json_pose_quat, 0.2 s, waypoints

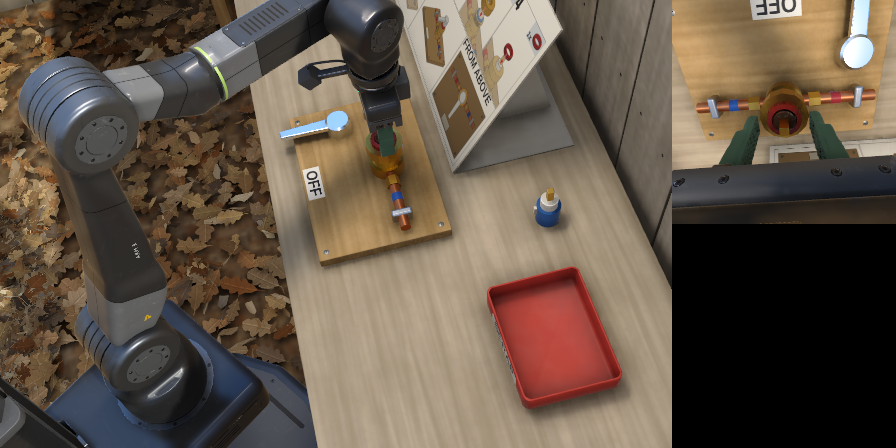R 517 -115 103, 0 0 -100, 58 82 0, 53. Base. Camera 3 -698 1090, 30 45 -84, 68 -72 -14
{"arm": {"position": [0.517, -0.115, 0.103], "rotation": [0.002, -0.303, -0.953, 0.000], "gripper": 0.053}, "base": [0.000, 0.000, 0.000]}

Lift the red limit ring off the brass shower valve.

{"arm": {"position": [0.517, -0.115, 0.094], "rotation": [0.000, -0.303, -0.953, 0.001]}}
